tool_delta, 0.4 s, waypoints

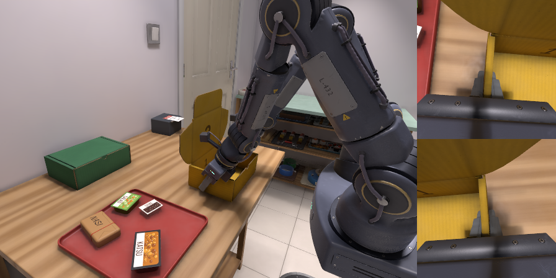R 105 422 821, -43 87 24, 48 0 88, 9. L 6 422 636, -44 87 24, 49 0 87, 9. Base. Camera 1226, 2 38 92, 100 -4 0

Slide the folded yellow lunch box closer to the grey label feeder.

R525505516500501499498 L526507516500500500491 B499500500
